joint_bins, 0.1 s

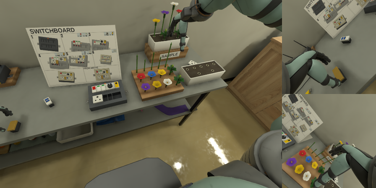R joints 84 88 -51 119 -128 95 -155, 486 -276 327, 0 0 -100, 100 0 0, 81, tips 13 -10 103, 18 89 104, 3 90 105. L joints 92 95 -117 106 61 -23 64, 487 432 70, 0 0 -100, -100 4 0, 58, tips 13 -4 105, 18 -74 105, 4 -75 105. Torso joints 234. Base. Camera 138 -24 550, 55 -21 -80, -30 -95 4

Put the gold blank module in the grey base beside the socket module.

128 128 128 128 128 128 128 255 128 128 128 128 128 128 128 128 128 126 128 128 127 127 131 128 182 128 128 128 128 128 128 128 128 128 128 128 128 128
